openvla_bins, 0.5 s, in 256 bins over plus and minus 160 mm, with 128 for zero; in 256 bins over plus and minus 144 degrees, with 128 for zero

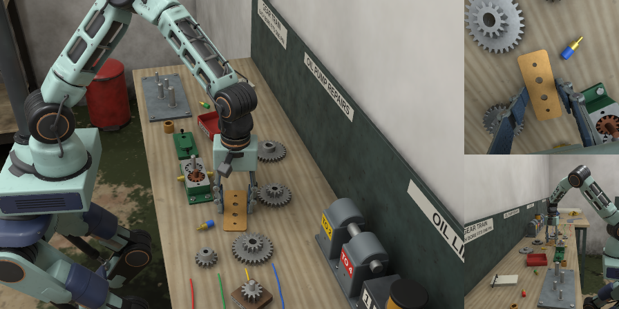R 8 117 1172, 0 80 60, -100 -1 2, 56. Base. Camera 814, 0 -80 -60

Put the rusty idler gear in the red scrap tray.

128 117 120 128 128 128 118 128 128 128
